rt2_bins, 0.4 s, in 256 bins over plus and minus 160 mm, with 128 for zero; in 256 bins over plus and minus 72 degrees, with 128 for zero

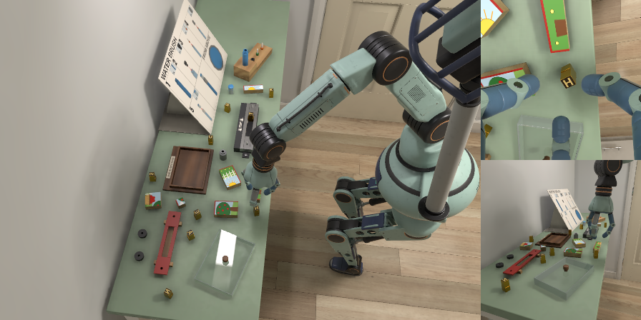R 406 347 98, 7 4 -100, -87 50 -4, 44, tips 0 -30 147, 26 15 147, -26 15 146. Base. Camera 251 1000 1243, 17 -54 -82, -95 -30 0

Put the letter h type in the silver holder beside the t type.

0 124 138 110 124 134 128 176 128 128 128 128 128 128 128 128 128 128 128 128
